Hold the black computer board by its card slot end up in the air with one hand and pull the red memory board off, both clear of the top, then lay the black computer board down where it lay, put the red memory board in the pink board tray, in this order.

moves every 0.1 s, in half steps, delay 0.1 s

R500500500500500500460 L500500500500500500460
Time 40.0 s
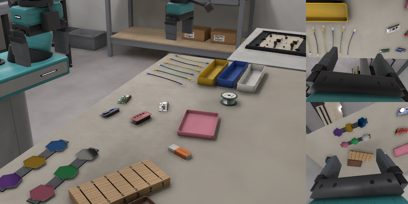C525 R441566439500600500557500582094 L522584556500600500442500418094

R510510511502510500460 L498504491496508499460
R526524529504526501460 L497512479488522499460
R545540546508542500464 L494520466480534497461
R554548556510552500500 L492522457476542496500
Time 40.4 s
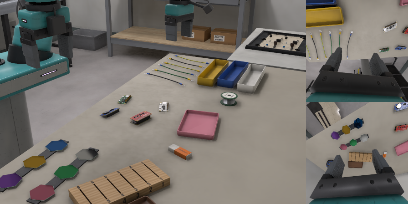C525 R445569444500600503568498574071 L522586553500600494434496425070

R559554561510556500500 L491524451474548498500
R557552561510556500500 L491524451474548498500
R559554561510558500500 L491524451472548497500
R559552561510558500500 L491524453472550497500
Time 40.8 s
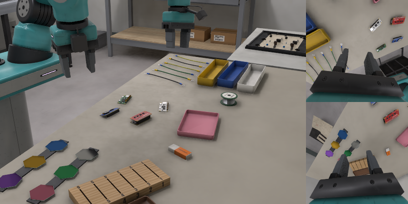C525 R457581457502599510592495538049 L520591542497597475412485455044

R559552561510558500500 L491524453472550497500
R561554562510558500500 L487524452472550497500
R560554560510558500500 L488522454472548495500
R562552560510558500500 L489522452472548495500
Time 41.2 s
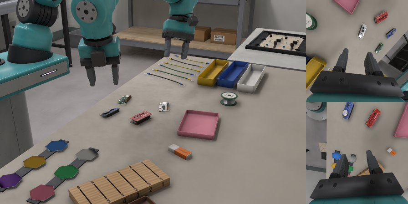C525 R470592470506599516600495494049 L517597532486590459402482494044

R560552560510558500500 L486522454474548498500
R561554562510558500500 L486524454474550498500
R558556559511556498500 L488524456474548498500
R557560555511554498500 L489522458474546498500
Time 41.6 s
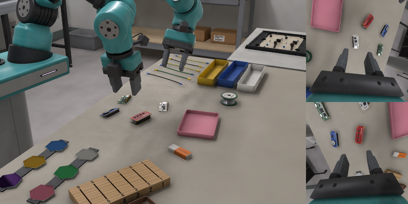C525 R484604484513597519588498452049 L514602522471581449406487533044

R540560538506538499500 L490518465478540499500
R520558519502518500500 L492514471482532498500
R505540505500506500500 L494508482488518499500
R500518502 L498504493
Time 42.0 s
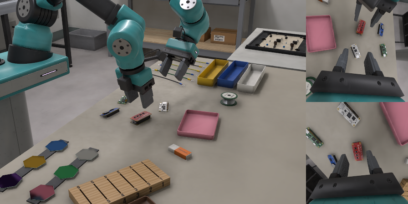C525 R491617491517597519574500433049 L513605514458574447419496558044

R500502500 L500502500500502500500
hold
L500500500500500500500
R500508500
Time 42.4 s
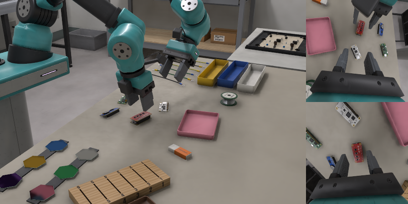C525 R491618491517597519574500433049 L512606514457574447420496560044

R502522500
R502532500
R502534500502502500500
R502530500
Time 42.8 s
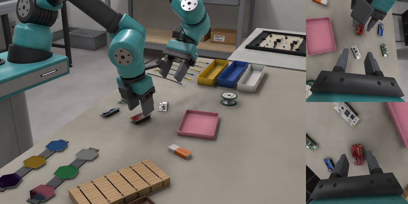C525 R491623491517597519574500433049 L512606514457573447420496559044

R502524499
R500514500
hold
R500500500
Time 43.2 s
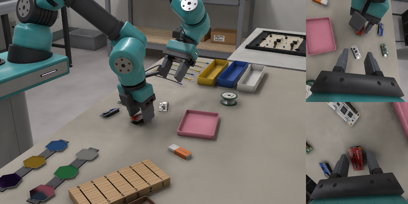C525 R491627491517597519573500432049 L512606514457573447420496559044

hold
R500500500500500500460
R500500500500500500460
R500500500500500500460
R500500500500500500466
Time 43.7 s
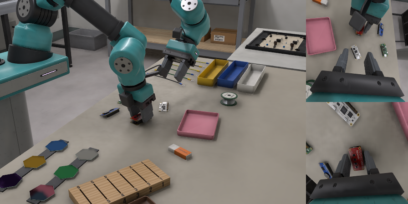C525 R491627491517597519573500432034 L512606514457573447420496559044

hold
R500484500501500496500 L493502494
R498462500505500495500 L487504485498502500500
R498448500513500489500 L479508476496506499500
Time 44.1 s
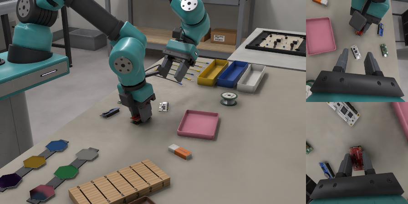C525 R491626491518596520573500432029 L512606514457573447420496559044

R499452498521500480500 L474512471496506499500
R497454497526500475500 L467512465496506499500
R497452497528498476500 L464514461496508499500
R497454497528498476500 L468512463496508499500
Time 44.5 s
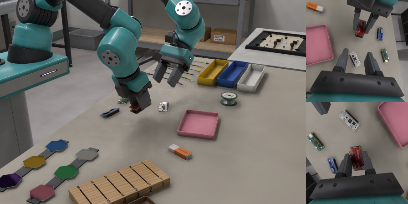C525 R491615491531589533573500432030 L506608507456572447422498563044

R497456495526500475500 L473510469498506501500
R497462495524500479500 L475508474498506501500
R499470498518500484500 L482508479498504500500
R500482498513500491500 L491506487498502500500
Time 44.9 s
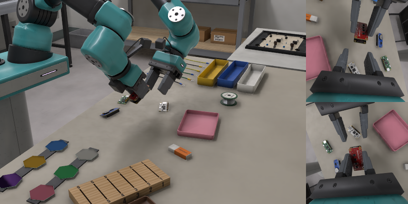C525 R490606490545575548574500432029 L500610500452571448426499567044

R500492498505500495500 L495502495
R500500500
hold
hold
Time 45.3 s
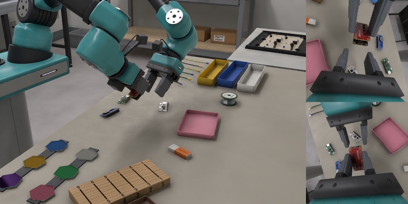C525 R490603490548570552574500432029 L498611499452571448426500568044

hold
L494496492
L487492485500500498500
L482490481
L482490481
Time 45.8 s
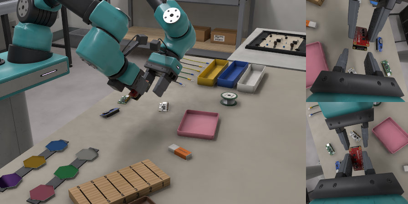C525 R490603490548570552574500432029 L497610496453571448426501568044

L485492484
L490494489
L495496495
hold
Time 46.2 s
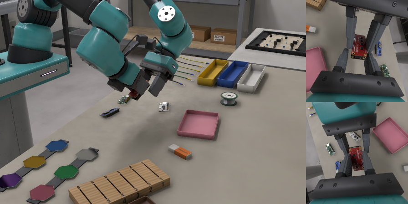C525 R490603490548570552574500432029 L494608494453571448426501568044

hold
hold
L500500500500500500460
L500500500500500500460
L500500500500500500460
